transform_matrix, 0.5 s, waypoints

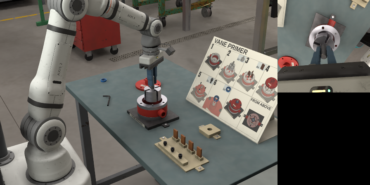R 532 124 1006, -1 -1 -100, -86 -52 1, 16. Camera -119 -1048 1632, 40 80 -45, 88 -47 -4
matrix: 0.516 -0.857 -0.006 0.532 -0.857 -0.515 -0.010 0.124 0.005 0.011 -1.000 1.006; gripper: 0.016

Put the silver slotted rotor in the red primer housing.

matrix: 0.516 -0.857 -0.006 0.534 -0.857 -0.516 -0.010 0.124 0.006 0.010 -1.000 0.967; gripper: 0.000
